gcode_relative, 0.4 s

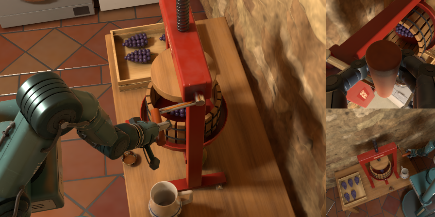R 414 73 1120, 57 44 -70, -77 0 -63, 12, tips 0 -14 122, 10 13 123, -10 13 123. Camera 347 -553 2137, 6 56 -82, 98 -17 -4

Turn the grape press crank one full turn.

G91 G1 X38.2 Y0.0 Z-68.9 A0.0 B0.4 C-0.2 S12.0
